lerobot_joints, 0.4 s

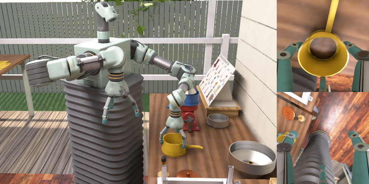R joints 126 70 -110 130 -109 114 -5, 341 -328 349, 0 0 -100, -90 -44 0, 142, tips 0 -81 147, 70 41 147, -70 41 147. L joints 70 18 -96 99 -141 97 35, 438 33 62, 0 0 -100, 95 -32 0, 116, tips 0 68 147, 56 -33 147, -57 -33 147. Torso joints 375. Base. Camera 986 -1193 861, -50 79 -36, 85 53 -1
{"right_j1.pos": 126.3, "right_j2.pos": 69.8, "right_j3.pos": -109.7, "right_j4.pos": 130.3, "right_j5.pos": -109.1, "right_j6.pos": 114.0, "right_j7.pos": -4.8, "right_grip.pos": 100, "right_thumb_x.pos": 0.0, "right_thumb_y.pos": -80.6, "right_thumb_z.pos": 146.7, "right_index_x.pos": 69.9, "right_index_y.pos": 40.9, "right_index_z.pos": 146.8, "right_middle_x.pos": -69.8, "right_middle_y.pos": 40.6, "right_middle_z.pos": 147.1, "left_j1.pos": 70.1, "left_j2.pos": 18.1, "left_j3.pos": -96.3, "left_j4.pos": 98.6, "left_j5.pos": -140.6, "left_j6.pos": 97.0, "left_j7.pos": 34.9, "left_grip.pos": 82, "left_thumb_x.pos": 0.0, "left_thumb_y.pos": 67.6, "left_thumb_z.pos": 147.1, "left_index_x.pos": 56.1, "left_index_y.pos": -32.9, "left_index_z.pos": 146.9, "left_middle_x.pos": -57.0, "left_middle_y.pos": -33.1, "left_middle_z.pos": 146.8, "t1.pos": 375.4, "forward.pos": 0.0, "left.pos": 0.0, "turn_left.pos": 0.0}

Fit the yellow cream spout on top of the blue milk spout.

{"right_j1.pos": 126.3, "right_j2.pos": 69.8, "right_j3.pos": -109.7, "right_j4.pos": 130.4, "right_j5.pos": -109.1, "right_j6.pos": 114.0, "right_j7.pos": -4.8, "right_grip.pos": 100, "right_thumb_x.pos": 0.0, "right_thumb_y.pos": -80.6, "right_thumb_z.pos": 146.7, "right_index_x.pos": 69.8, "right_index_y.pos": 41.0, "right_index_z.pos": 146.9, "right_middle_x.pos": -69.7, "right_middle_y.pos": 40.5, "right_middle_z.pos": 147.2, "left_j1.pos": 75.3, "left_j2.pos": 19.5, "left_j3.pos": -92.2, "left_j4.pos": 104.1, "left_j5.pos": -138.3, "left_j6.pos": 104.6, "left_j7.pos": 44.2, "left_grip.pos": 72, "left_thumb_x.pos": 0.0, "left_thumb_y.pos": 56.7, "left_thumb_z.pos": 148.1, "left_index_x.pos": 41.1, "left_index_y.pos": -24.1, "left_index_z.pos": 147.7, "left_middle_x.pos": -42.3, "left_middle_y.pos": -24.4, "left_middle_z.pos": 147.8, "t1.pos": 375.5, "forward.pos": 0.0, "left.pos": 0.0, "turn_left.pos": 0.0}
